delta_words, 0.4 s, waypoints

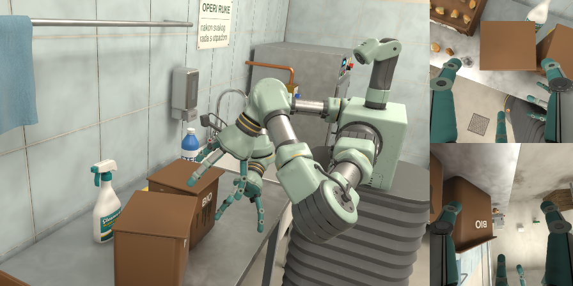R 106 555 926, -35 54 -76, 61 -48 -63, 142, tips 0 -82 146, 71 41 147, -71 41 147. L 19 378 797, -47 88 4, -36 -24 90, 142, tips 0 82 146, 71 -41 146, -71 -41 147. Camera 722, 3 34 94, 100 -8 0

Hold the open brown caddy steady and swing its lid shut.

R right 22 up 19 away 15 ccw 2t500500500i500500500m500500500 L right 10 up 36 near 1 tipaway 0t500500500i501500500m500500500
